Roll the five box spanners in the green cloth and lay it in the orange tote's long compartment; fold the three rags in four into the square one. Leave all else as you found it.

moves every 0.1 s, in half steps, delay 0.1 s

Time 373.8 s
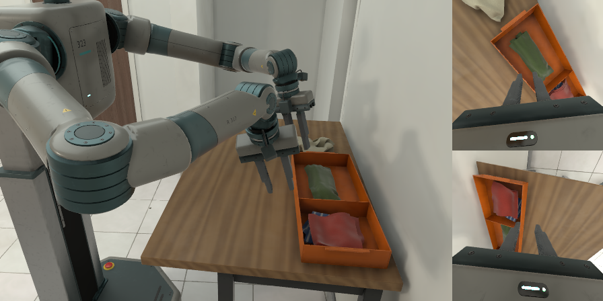C527 R530616429528591529404525513040e453555346 L557622496527596490575473440028e501567578

R473484541515496505500 L526506611513530503500
R475486543515496505500 L526506611511530504500
R478488544515496505500 L526506611511530504500
R478488546515498505500 L526506611511530504500e482476554
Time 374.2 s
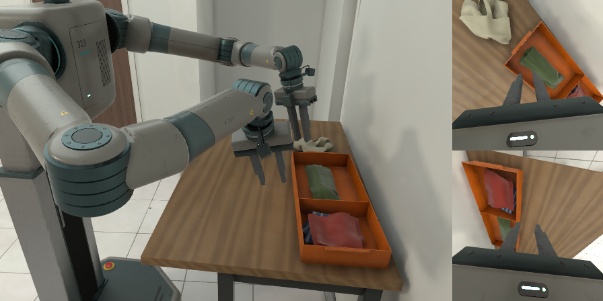C527 R526614436525589537403521513040e453556346 L562624513523597492565479427028e497565589

R478488546514498505500 L526504611511530504500e483480547
R478488544514498505500 L526504611511532504500e484480543
R478488544515498505500 L528504610511532504500
R478488544515498505500 L528504610511532504500
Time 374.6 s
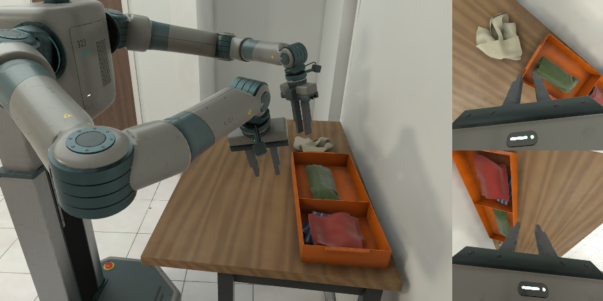C527 R523613443522587544403518513040e454558347 L566625531520598495552485416028e494562597

R478488544515498505500 L528506610509530504500
R478488544515496505500e509510510 L526508609509530504500
R478488544515496505500e506508507 L528514610509530504500
R478488546515498505500 L528522608509530504500
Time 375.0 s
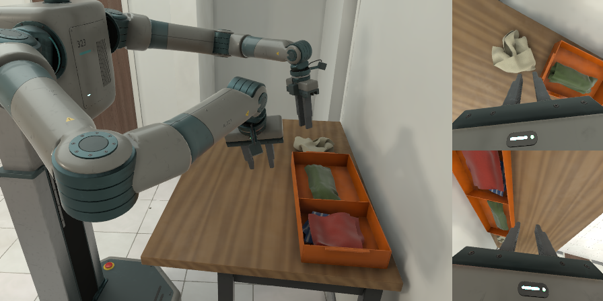C527 R520611449519584552402514513040e454559348 L571626548517598496537490408028e491560602

R478488544515498505500 L531536606507530504500
R478490544515498505500 L530548602507528504500
R479490542513498503500 L530556592505524505500
R481490540513498503500 L528558582505522503500
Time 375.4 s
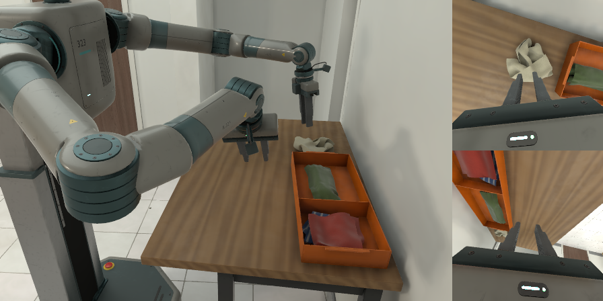C527 R517610456517580558401511513040e455561349 L576633564513599497523494403028e490561603

R485490532511500504500 L524550566505516503500
R487494524509500502500 L518538551504514501500
R491494514 L510522533
hold
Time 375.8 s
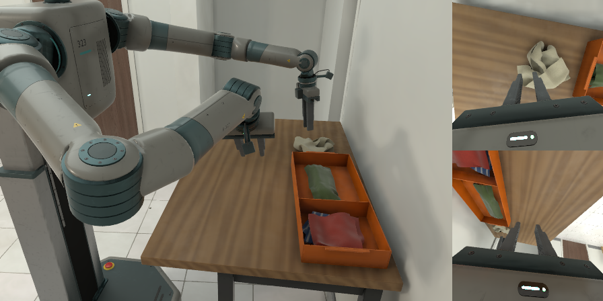C527 R515609461515577562401509513040e455563350 L580640573511599498515497401028e491563601

L499502504
hold
hold
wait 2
R498500499
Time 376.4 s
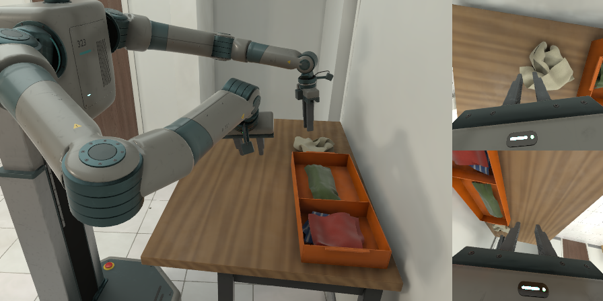C527 R515609461515577562401509513040e455563350 L580641574512599499514497401028e491563601

R497500497 L497496497
hold
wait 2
L498498499
hold
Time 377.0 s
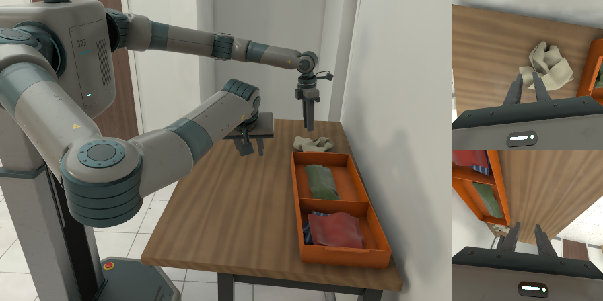C527 R515609461515577562401509513040e455563350 L580641573512599499514497401028e491563601

hold
L498518499498502500500
L500536498
L500554498500504500500
L501558498
L500554498501504498500
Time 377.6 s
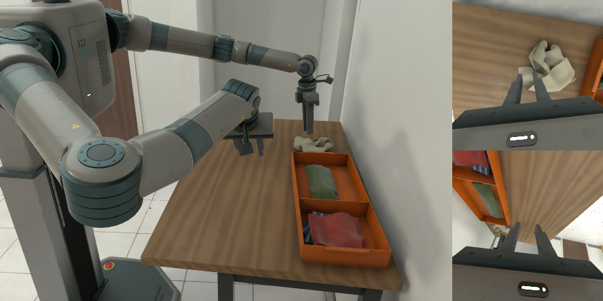C527 R515609461515577562401509514040e455563350 L581647573511599498513496401028e492566599

L498546499
L498532499500504498500
L498522499
hold
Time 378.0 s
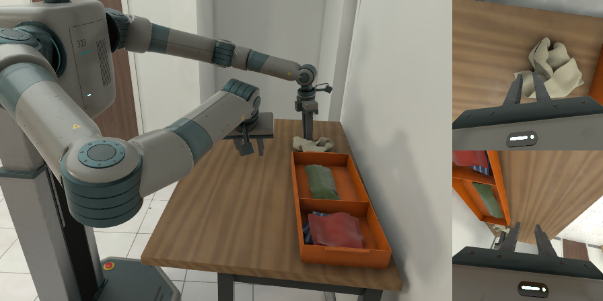C527 R515609461515577562401509513040e455563350 L581654573512599498511497401028e492570597

hold
hold
L498498499
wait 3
L498500500
L498502500
hold
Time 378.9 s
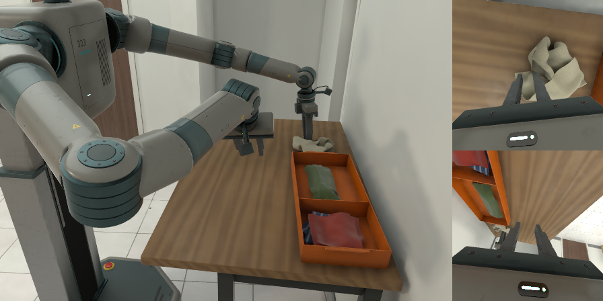C527 R515609461515577562401509514040e455563350 L581655573512599498510496401028e492570597

L498502499
L498502499
L498502499500500500496
L498504499
hold
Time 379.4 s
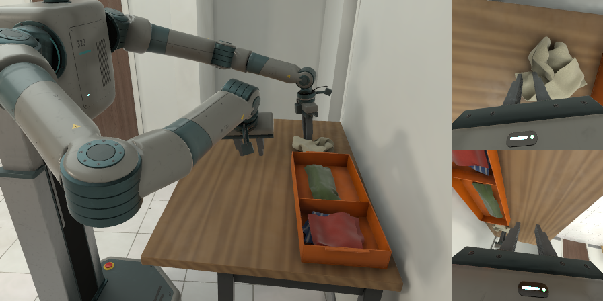C527 R515609461515577562401509513040e455563350 L581655573512599498510496401024e492570596

hold
L498504500500500500496
hold
hold
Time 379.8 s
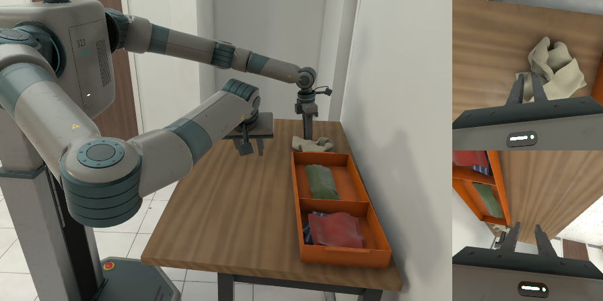C527 R515609461515577562401509514040e455563350 L581655573512599497510496401020e492570596

hold
R498498500 L498502500502500500497
L498504500502500500497
L496504501502500500497
